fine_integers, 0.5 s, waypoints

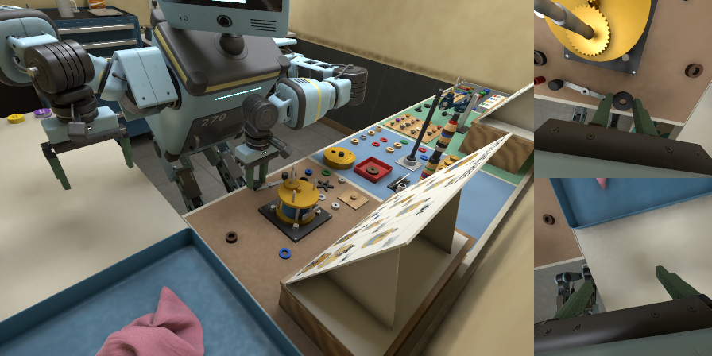R 295 -439 211, 0 0 -100, 0 -100 0, 110. L 384 -91 77, 0 0 -100, 0 -100 0, 35. Base. Camera 862 -513 577, -57 55 -61, 66 75 6
29462,-43915,21072,-31411,9,-14,11000,38368,-9085,7692,31413,5,-4,3456,0,0,0

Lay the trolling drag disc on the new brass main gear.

29464,-43911,21072,-31413,11,-13,11000,45938,-4031,18245,31435,12,-23,2501,1,17,1
